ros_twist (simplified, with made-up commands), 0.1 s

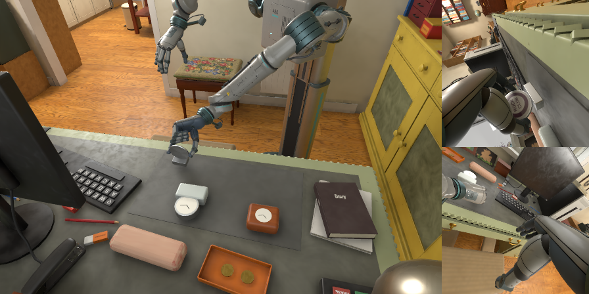R 580 -70 981, 0 0 -100, 93 37 0, 93, tips 15 -10 122, 21 103 119, 4 105 123, -13 105 119, -28 101 98. L 716 221 822, 62 65 -44, -72 69 0, 36, tips 16 -8 122, 16 -84 123, 7 -32 71, -8 -28 65, -16 -31 56. Camera 912 853 1410, -37 -65 -66, -86 51 -3

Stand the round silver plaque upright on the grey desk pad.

right_twist: {linear: {x: 0.000, y: 0.000, z: 0.000}, angular: {x: 0.00, y: 0.00, z: 0.00}}
right_gripper: {position: 0.093}
right_thumb: {thumb_x: 0.000, thumb_y: 0.000, thumb_z: 0.000}
right_index: {index_x: 0.000, index_y: 0.000, index_z: 0.000}
right_middle: {middle_x: 0.000, middle_y: 0.000, middle_z: 0.000}
right_ring: {ring_x: 0.000, ring_y: 0.000, ring_z: 0.000}
right_little: {little_x: 0.000, little_y: 0.000, little_z: 0.000}
left_twist: {linear: {x: 0.000, y: 0.000, z: 0.000}, angular: {x: 0.02, y: -0.04, z: 0.00}}
left_gripper: {position: 0.021}
left_thumb: {thumb_x: 0.000, thumb_y: 0.000, thumb_z: 0.000}
left_index: {index_x: 0.000, index_y: 0.000, index_z: 0.000}
left_middle: {middle_x: 0.000, middle_y: 0.000, middle_z: 0.000}
left_ring: {ring_x: 0.000, ring_y: 0.000, ring_z: 0.000}
left_little: {little_x: 0.000, little_y: 0.000, little_z: 0.000}
